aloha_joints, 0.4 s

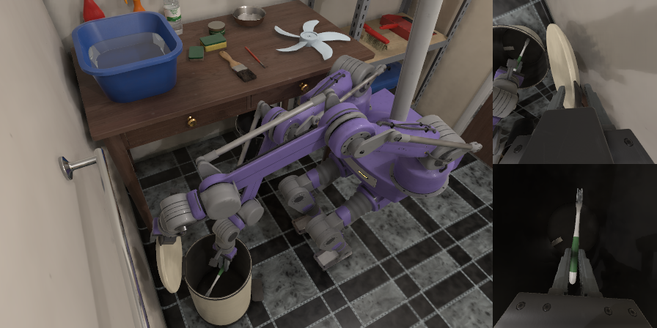R joints -16 82 139 -2 70 164, 519 21 251, 12 6 -99, 54 -84 1, 14. L joints -7 53 99 19 61 72, 688 9 597, 25 -34 -91, 91 -24 34, 39. Torso joints 98. Camera 660 505 1430, -29 -59 -76, -90 44 0
[-0.126, 0.924, 1.728, 0.330, 1.064, 1.263, 0.48, -0.288, 1.424, 2.435, -0.040, 1.225, 2.857, 0.17, 0.098]

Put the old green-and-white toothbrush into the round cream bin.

[-0.126, 0.924, 1.728, 0.330, 1.064, 1.262, 0.48, -0.287, 1.425, 2.435, -0.038, 1.225, 2.847, 0.45, 0.098]
